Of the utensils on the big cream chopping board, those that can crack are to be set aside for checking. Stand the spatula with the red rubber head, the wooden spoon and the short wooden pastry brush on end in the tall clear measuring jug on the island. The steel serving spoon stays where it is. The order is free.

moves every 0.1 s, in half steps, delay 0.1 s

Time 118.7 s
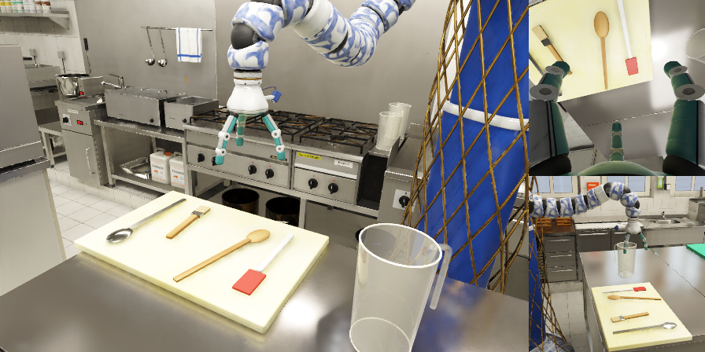C522 R490564444500600499527499404135t500425647i565538647m435538647e540501486

R477514546488530504500t500507499i491495499m509495499e521538511
R473520557485534504500t500506500i490495500m510495500e524546517
R471526566484540505500t500505500i490494500m510494500
R467532572482540504500t500506500i489494500m511494500
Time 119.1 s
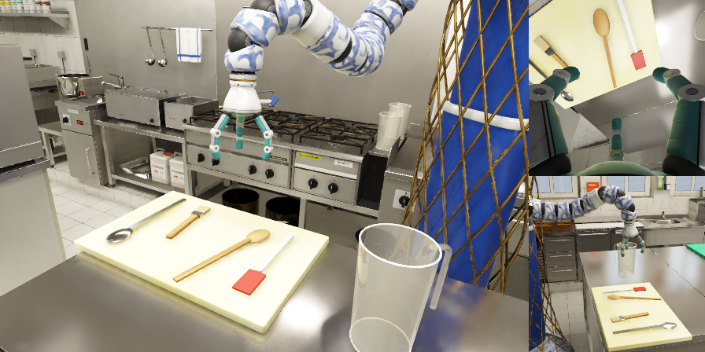C522 R485567452497600491509491401110t500435647i554531647m446531647e544507488

R464534574481542502500t500507500i490494500m510494500
R467540574480542500500t500508500i490494500m510494500
R464542574480542500500t500508500i490494500m510494500
R465546576482540499500t500508500i495497500m505497500
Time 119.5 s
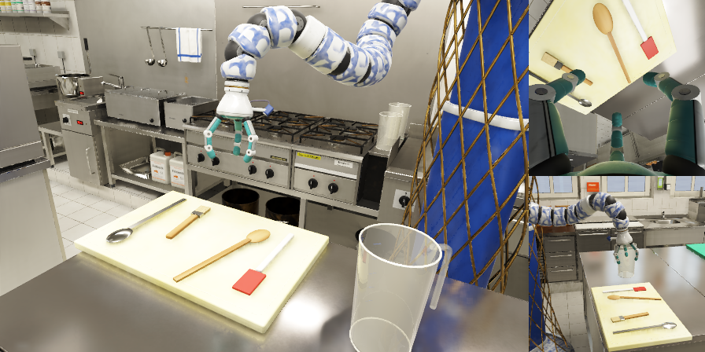C522 R479573464493598480484479404086t500444647i542524647m458524647e546515495

R465548576480540498500t500509500i496497500m504497500
R465550576479540496500t500510500i496498500m503498500
R466554573478540497500t500503500i495497499m505497499
R466554570476540496500t500514497i480488494m521488494
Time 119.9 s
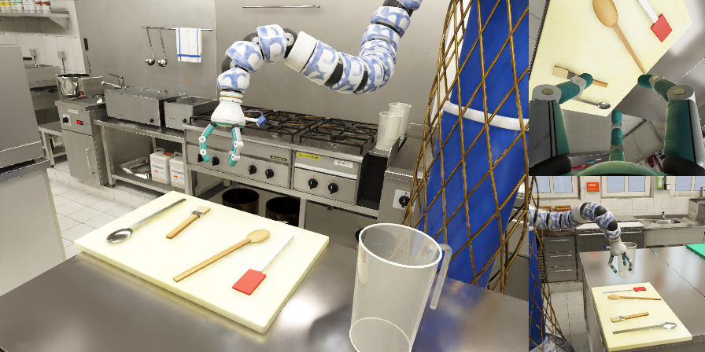C522 R472582477489595470461468414070t500455647i536521647m464521647e545523505

R466554570478540494500t500503500i497498500m503498500
R467558569477538493500t500516497i485492496m515491496
R468560566475538491500t500498502i510506503m490506503
R470560562474538490500
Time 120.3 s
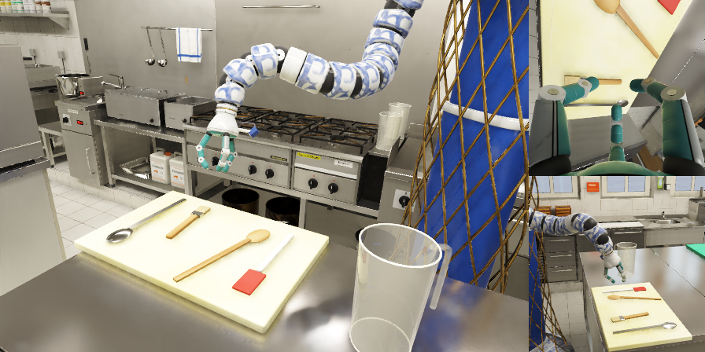C522 R465592489484590461440459431043t500466645i524514644m476513644e543531516

R470562559474538490500
R472562555474536490500
R472564552473536488500t500499500
R476564547473534485500
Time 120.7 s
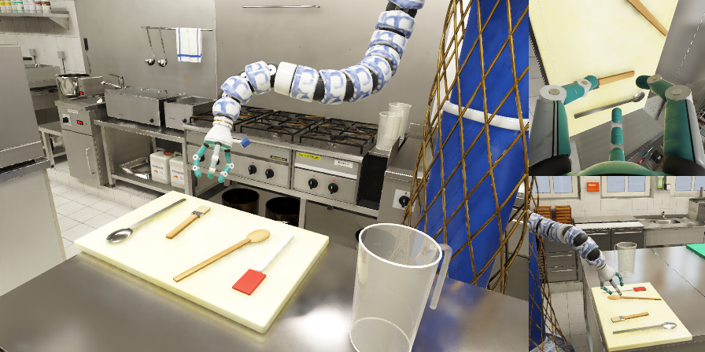C522 R459603499480585451424455453064t500460647i534520647m466520647e540538528

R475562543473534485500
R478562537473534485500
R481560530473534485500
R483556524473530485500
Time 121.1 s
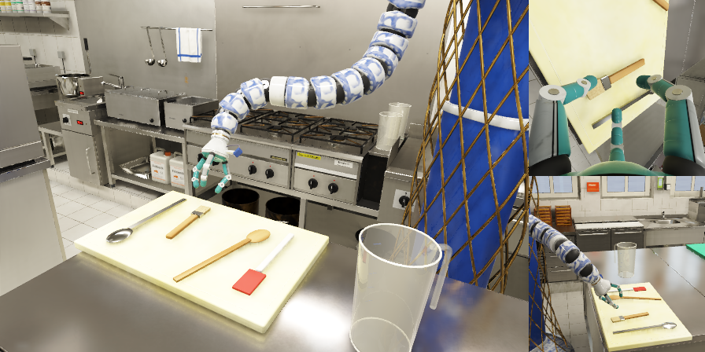C522 R454615507477578442412457477064t500460647i535520647m465520647e536546540

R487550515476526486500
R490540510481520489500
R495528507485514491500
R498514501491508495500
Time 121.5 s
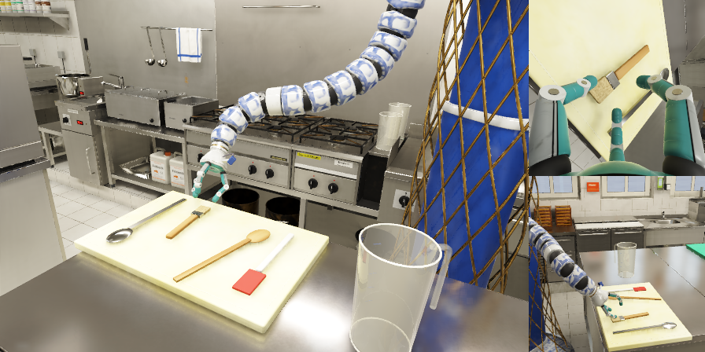C522 R452623509474572436407464496064t500460647i535520647m465520647e534552550

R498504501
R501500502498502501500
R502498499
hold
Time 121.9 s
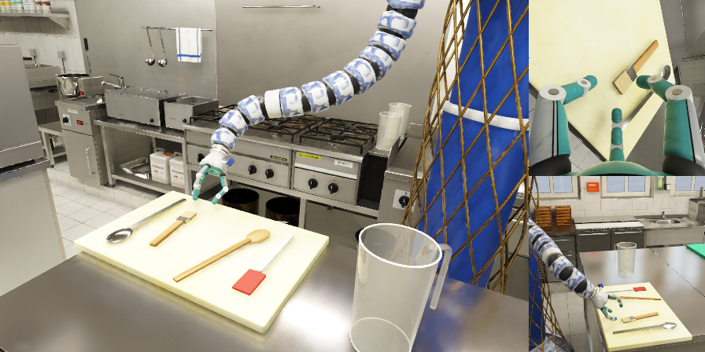C522 R451625509474571434406465500064t500460647i535520647m465520647e533553553

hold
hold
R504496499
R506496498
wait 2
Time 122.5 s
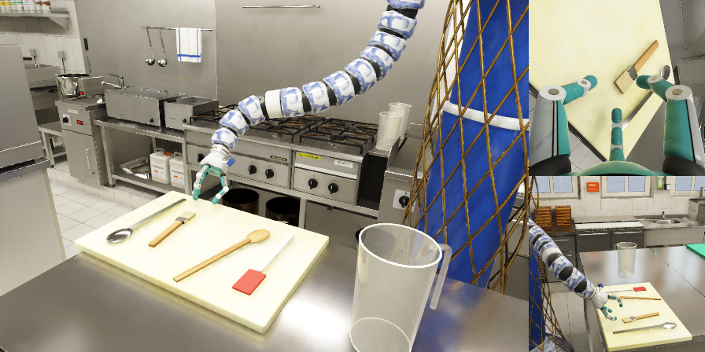C522 R452625509473571434406465500064t500460647i535520647m465520647e534554553

hold
R489494489e483486514
R476490476
R467488468500498500500
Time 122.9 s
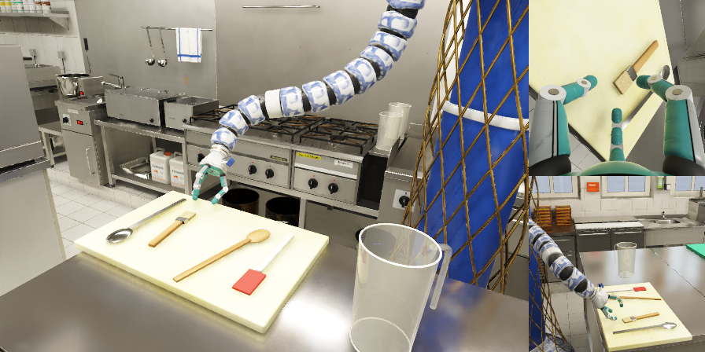C522 R450624509473571434407464500064t500460647i535520647m465520647e533553553

R467492468
R471496467500496500500e445482543
R476502473e448484541
R483510475500496500500e447486536
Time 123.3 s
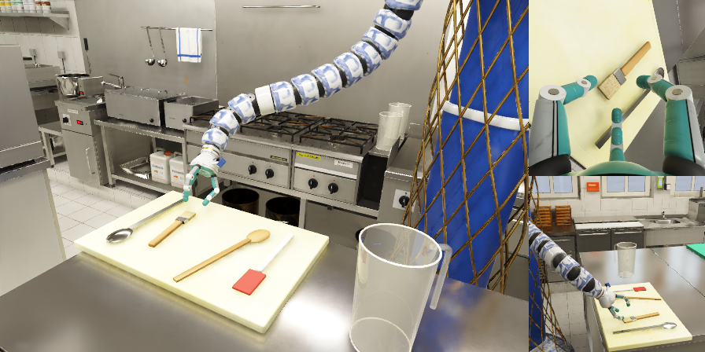C522 R444623502474571434407465498064t500460647i535520647m465520647e525549559

R486516478e449486532
R485520484500498500500
R492528486
R495528494
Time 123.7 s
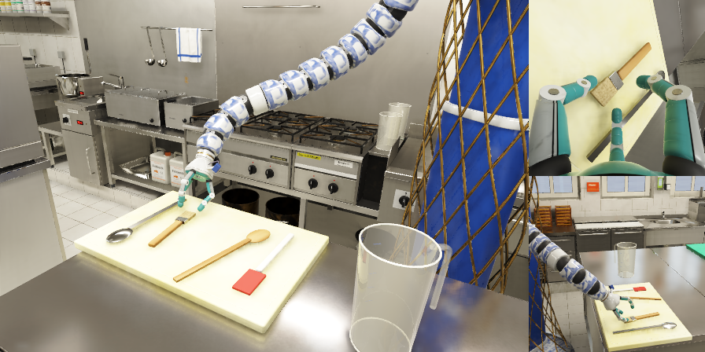C522 R441627499475571434407465497064t500460647i535520647m465520647e516547565

R502526493
R500518497t500503499i497499499m503499499
R502510499t500509498i489494497m511494497
R502504499t500506500i496497500m505497500
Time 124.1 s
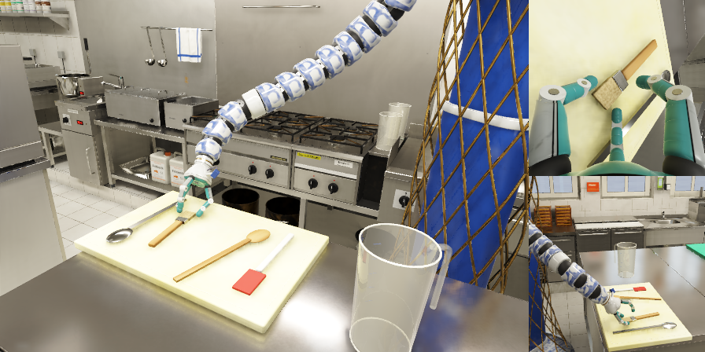C522 R440631499476571433406465497061t500461647i533519646m467519646e513548565

R503502498t500502500i498499500m502498500
Rt500510498i489493497m511493497
R504502499t500504501i497498501m503498501
Rt500503501i498499501m502499501
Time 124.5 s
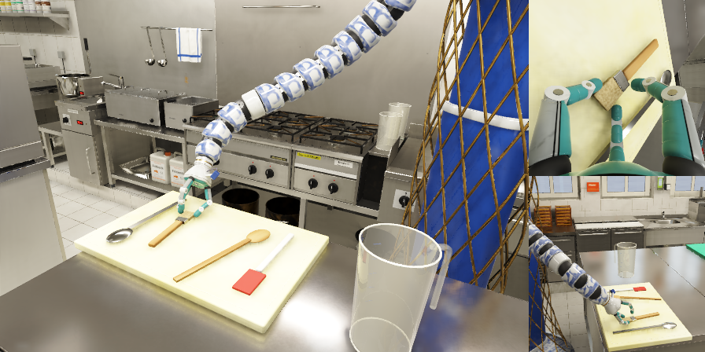C522 R440632498475571434407465497041t500470645i524514645m476514645e512549564

Rt500503500i497499500m503498500
R502502499t500515494i481489491m519488491
R502504499t500524488i471483482m529482482
R502506499t500520491i480488488m522484486
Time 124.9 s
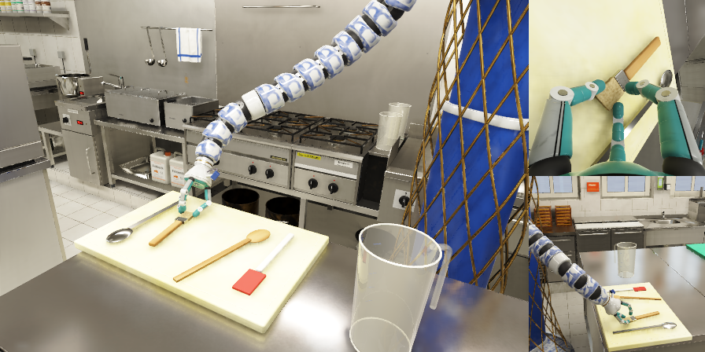C522 R440632498475571434407465497029t500473645i514508642m481516645e513549564

Rt500516494i493496498m517483490
Rt500508498i508505508m504485497
Rt500504500i513508510m496487501
Rt500501500i513508507m493489501
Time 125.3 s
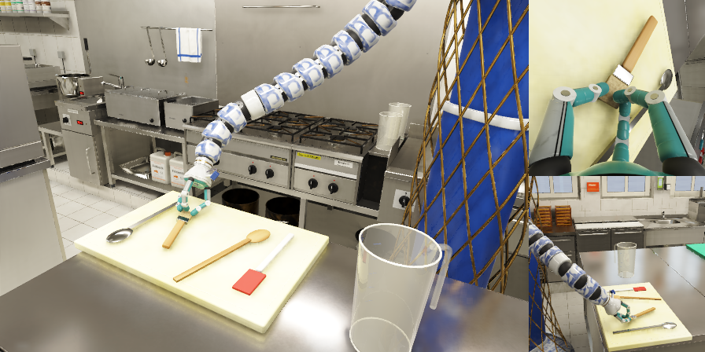C522 R440632499475571434406465497016t500478644i504503638m492519642e512549565

Rt500500501i510506505m492490502
Rt500498501i508504503m493491501
Rt500496502i506503502m496492500
Ri504502501m499497499
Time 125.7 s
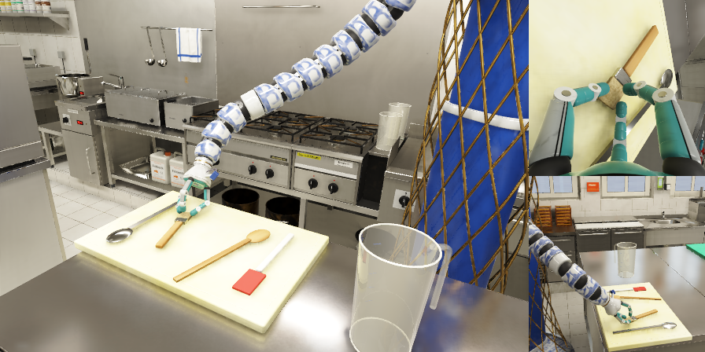C522 R440633499476571434406465497028t500479644i517510644m483519646e511549565

Rt500491502i507504501m494499500
Rt500484503i513507502m488503501
Rt500481503i514508502m485505501
Rm484504502
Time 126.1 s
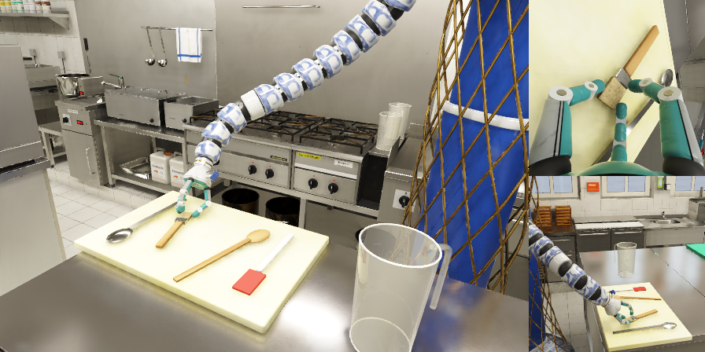C522 R440633499475571434407465497044t500471646i526515646m478520646e512549565

Rt500488501i506504500m490500500
Rt500487502m495498500
Rt500487502
Rt500487502m496497501
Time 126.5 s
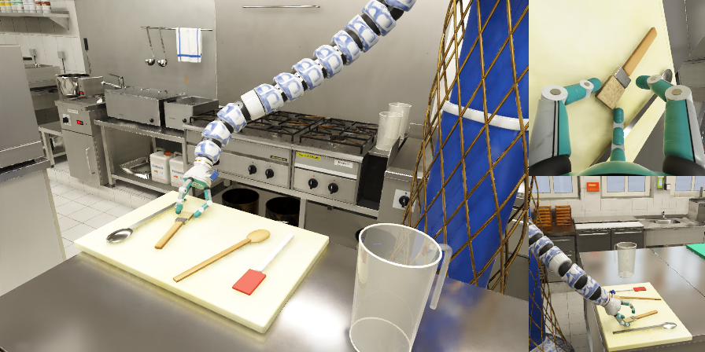C522 R440633499475571434407465497060t500465645i534520647m468522646e512549565

Rt500486502
R508498497t500486502m496497500
R508480497t500486502m495497500
R506462498t500487502e511482504
R502446499m499500500
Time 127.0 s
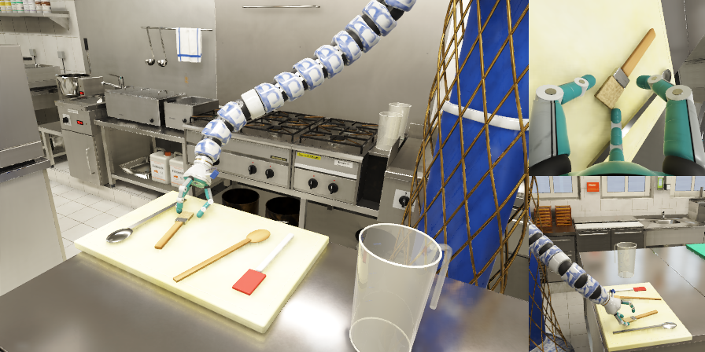C522 R440631499476571434406465497069t500454647i535520647m464518646e512548565

R498444501t500505500m502502500
R500462500t500509499
R502482499t500509499
hold
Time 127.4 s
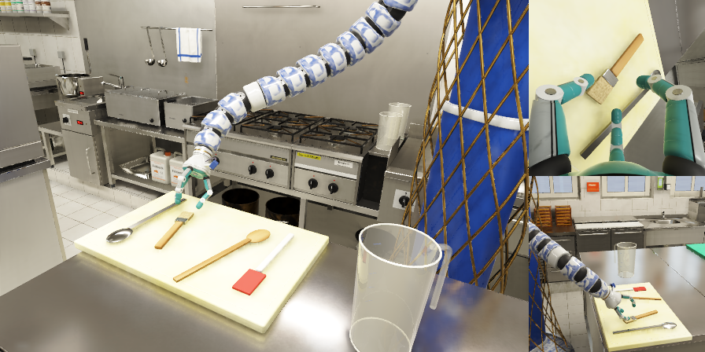C522 R440623499475571434407465497067t500457647i535520647m465520647e514544565

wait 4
R504498499
hold
hold
hold
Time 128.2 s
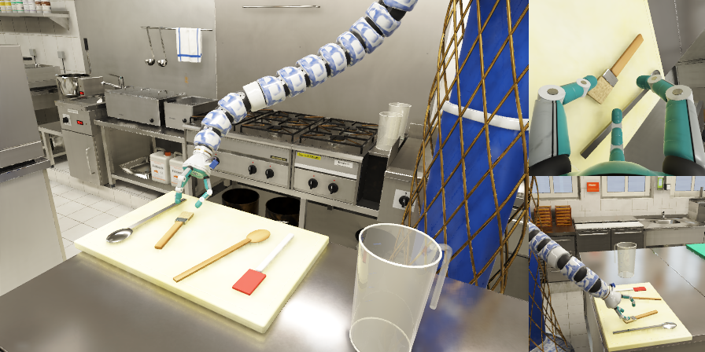C522 R440623499475571434407465497065t500460647i535520647m465520647e514544566

R506508498500494500500
R504516499500488500500
R502522499500484500500
R498522497500484500500
R499522496500484500500
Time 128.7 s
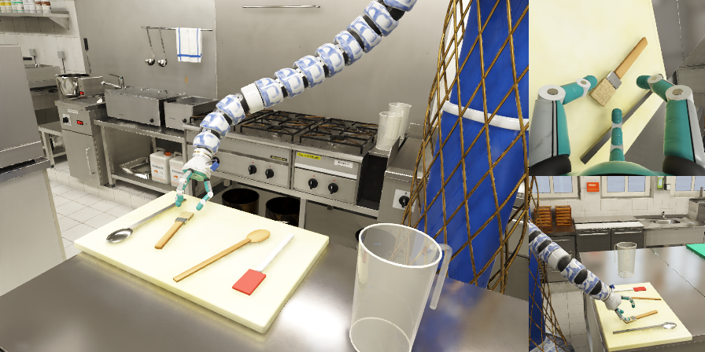C522 R440626498479571432407465492065t500460647i535520647m465520647e511545566

R499522496501486502500
R498518497
R500514497i499499500
R503510498t500509498i489494497m511494497
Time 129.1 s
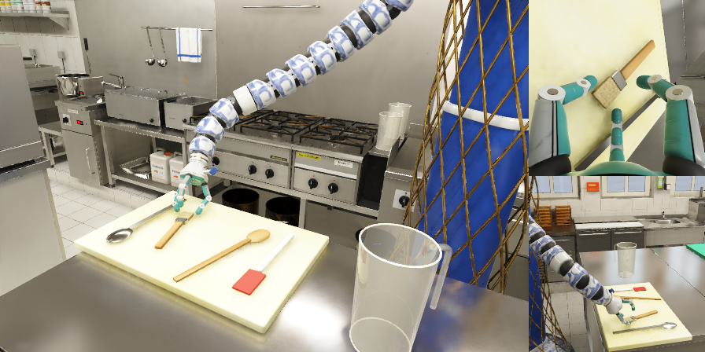C522 R440630498485570431408464484065t500460647i535520647m465520647e505546566

R502504499t500505500i496497500m504498500
R502502499t500504500i497498500m504498500
R502502499t500503500i496498500m504498500
Rt500514496i482490494m518489494
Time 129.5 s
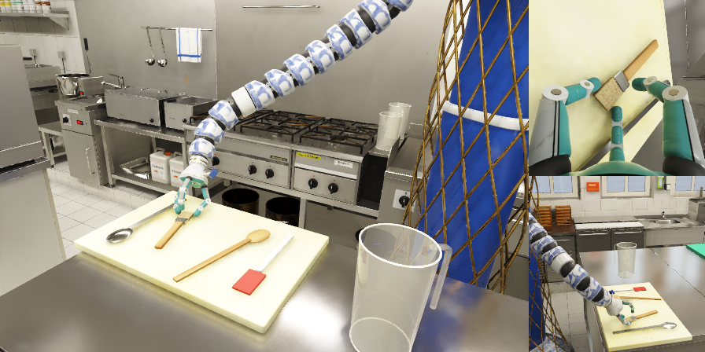C522 R440632498485571431408464484053t500465646i529517646m470517646e504546565

R503500500500500500500t500504501i497498501m503498501
Rt500498501i501500501m498501501
Rt500509497i492495497m510492496
R502502499t500522490i475486485m525484485
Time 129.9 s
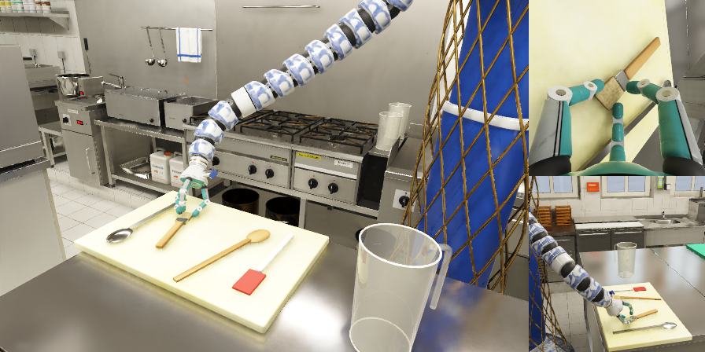C522 R440632498485571431408465484040t500470646i522513646m478515645e504546565

R502504499t500526488i471483481m530481481
Rt500521491i483491489m523480484
R503500500t500517494i497498501m515475488
Rt500486508i524515515m482507509
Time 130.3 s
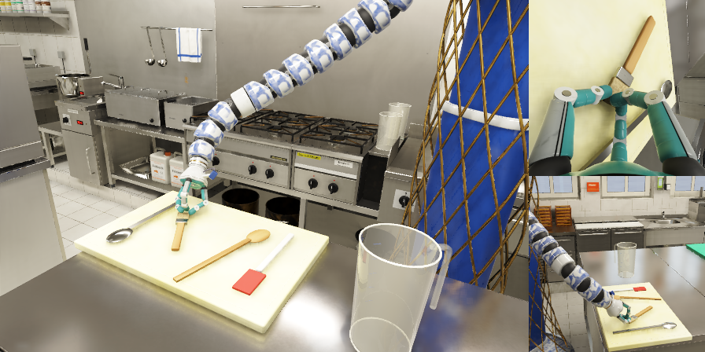C522 R440633498485571431408465484001t500487639i498497630m495508638e503546564

Rt500486507m482507509
Ri524516514
Rt500496500m485505505
R502498499i505503502m485504504
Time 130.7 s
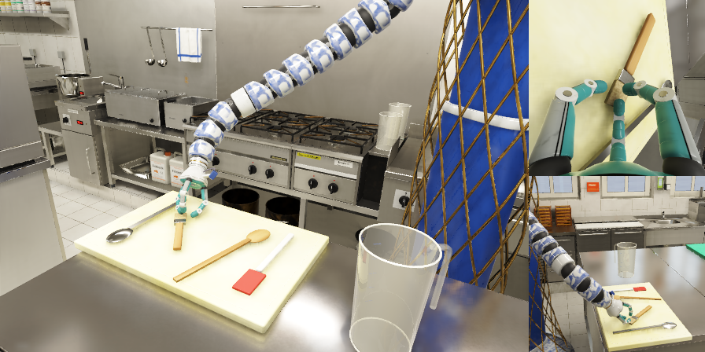C522 R440633498485570431408464484028t500474647i519510644m487512643e503546564

Rm484504504
Rt500499500m483503504
Rm483502505
Rm483502505
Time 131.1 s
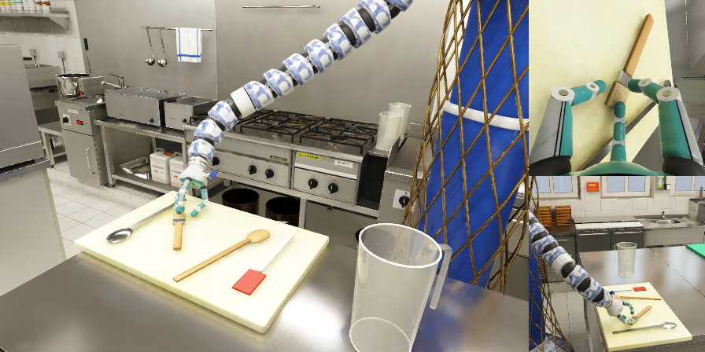C522 R439632498485570431408464484036t500473646i524513647m482516644e503546564

Rt500496500i504502500m479503504
Rt500487500i511507500m468509502
Rm465510502
Rm465509501
Ri503502500m465505501
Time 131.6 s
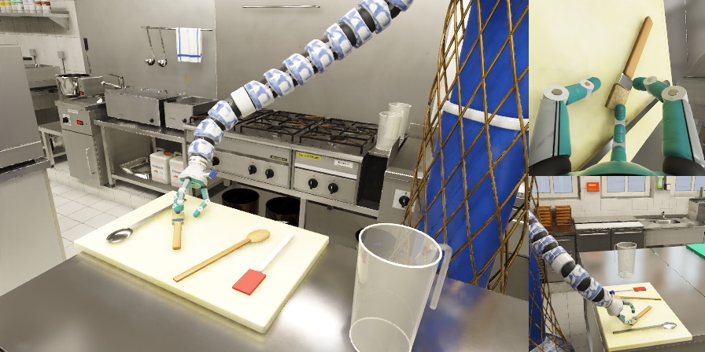C522 R439632498485570431408464484054t500463646i531518647m477521644e503546564

Rm465503501
Rm466501501
R508496501m467499501
R510482500m468497502
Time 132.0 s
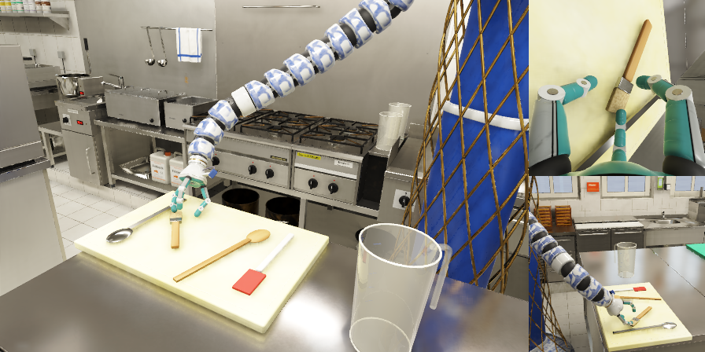C522 R439631498484570431409463484065t500460646i534520647m469527644e503546564

R510466500m469496501
R509458498m476495500
R509462498m485495500e514488505
Rm497495500
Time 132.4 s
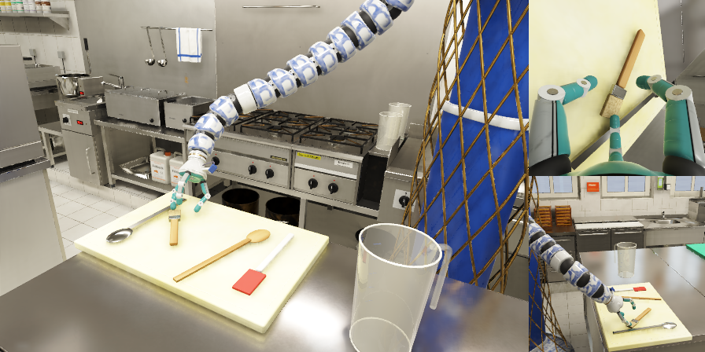C522 R439626498484571431408463483078t500460646i534520647m444524647e506545565

Rm513495501
Rm523499500
Rm521498500
Rm515501499
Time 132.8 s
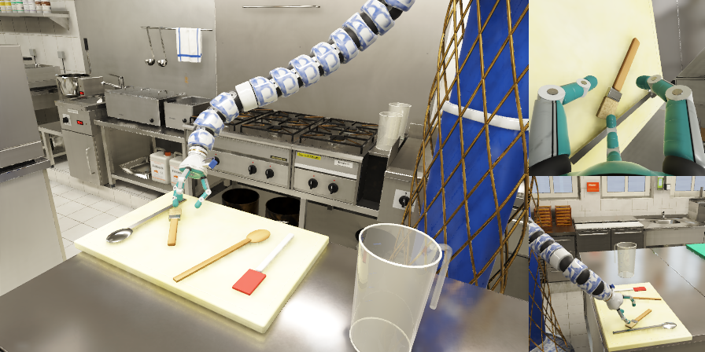C522 R440624498485571431408464484073t500460646i534520647m450519647e507544565

hold
R502496496t500502500i499499500m506500500
R498496484500504500500t500503500i495497499m504499499
R491496469500506500500t500500501i500499500m501500500
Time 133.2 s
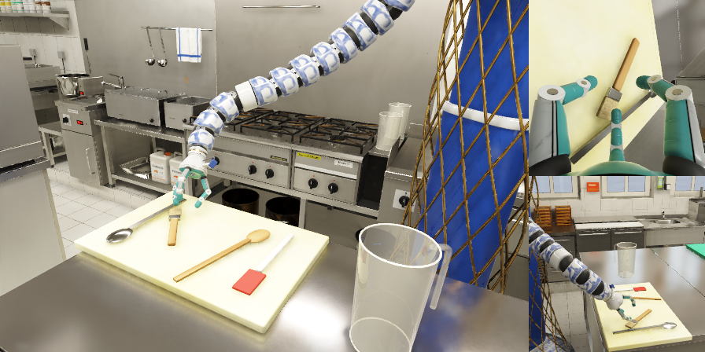C522 R440624498485571431408465484064t500460646i534520647m465520646e507544565

R487494451500510500500t500503499i495497499m505498499
R483494440498514501500t500500501i501501500m500500501
R483498432498520501500t500501500
R484502431498526501500
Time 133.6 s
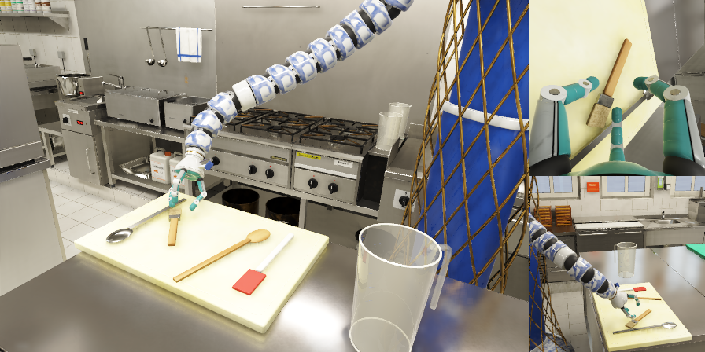C522 R437623491481570431407464489057t500463646i531518646m469518646e505541561

R484506441498532501500
R489514453497534502500t500499500
R495522468497528502500
R498526481498518501500
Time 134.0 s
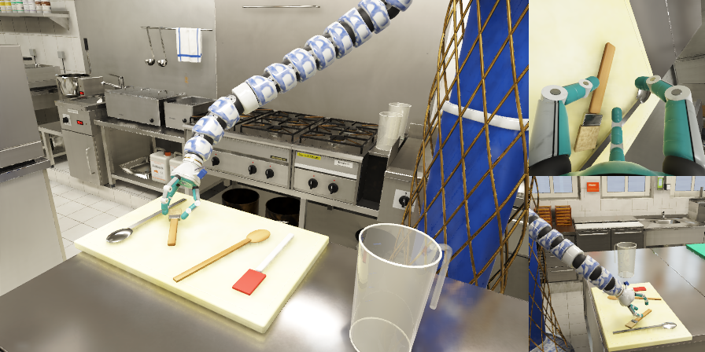C522 R433624481470569434407464505060t500462647i532519646m467519647e505540553

R500528490498510501500
R500526497
R504522499
R506514501t500502500i500499501m501499500
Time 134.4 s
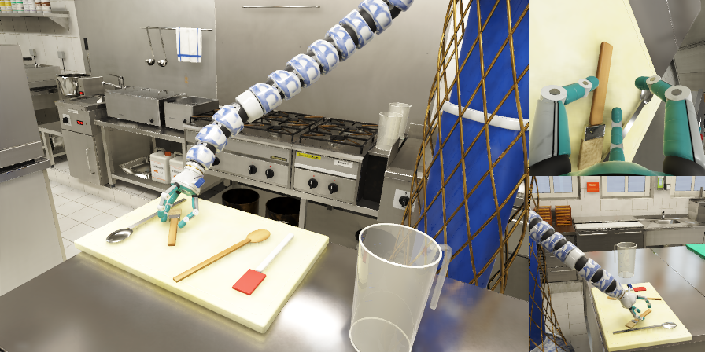C522 R432629478465568436407464513060t500462647i532519646m467519647e508546549

R506506498t500504499i496497499m506497498
R507506499t500505500i496498500m505497500
R507504499t500505500i496498500m505498500
R507504499t500510501i492495501m503498501
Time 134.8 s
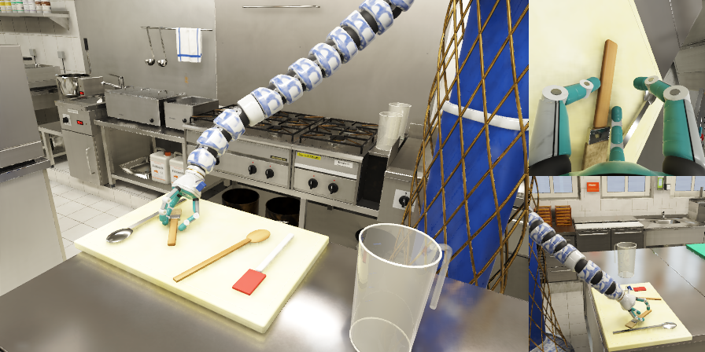C522 R433631478464568436408464513053t500465646i530517646m471517646e510549548

R507502499t500505500i497498500m504498500
R507504499t500505500i496497500m504497500
R507502499t500506500i495497500m505497500
R507502499t500505500i496498500m504497500
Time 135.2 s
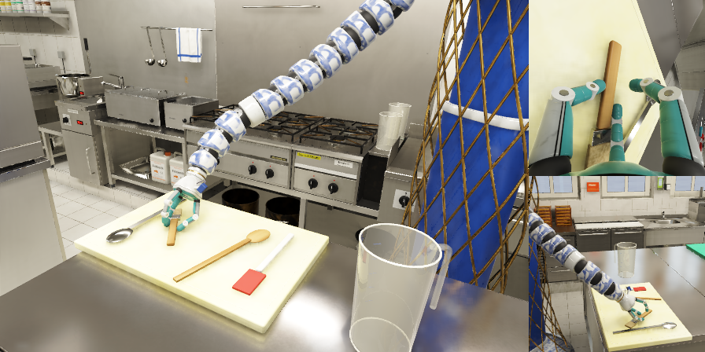C522 R433633478464568436408464513041t500473647i525514646m475515647e510550548

Rt500500499i496498500m504497500
Rt500498500i495498500m505497500
Ri496498500m505497500
R502498499i496497500m505497500
